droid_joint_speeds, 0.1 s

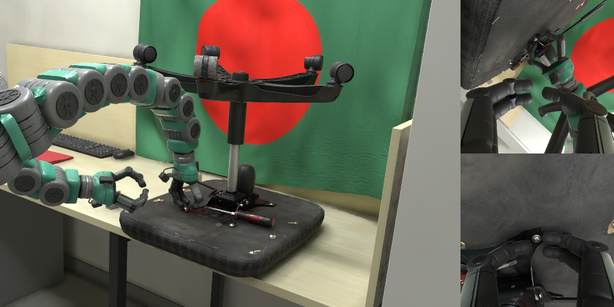R joints 11 22 -3 9 -1 23 -71, 819 -325 73, 12 -7 -99, 42 91 -2, 14, tips 0 -16 130, 12 15 131, -12 15 130. L joints -30 16 -12 30 5 -24 -114, 682 -267 157, 75 -65 -13, 57 53 63, 12, tips 0 15 129, 12 -14 130, -12 -14 130. Camera -406 -931 591, 90 36 -25, 39 -92 7

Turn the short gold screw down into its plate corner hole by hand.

[0.20, 0.00, -0.15, -0.02, 0.14, 0.02, -2.20, 0.89, 0.000, 0.000, 0.000, 0.000, 0.000, 0.000, 0.000, 0.000, 0.000, 0.00, 0.00, 0.00, 0.00, 0.00, 0.00, 0.00, 0.90, 0.000, 0.000, 0.000, 0.000, 0.000, 0.000, 0.000, 0.000, 0.000]
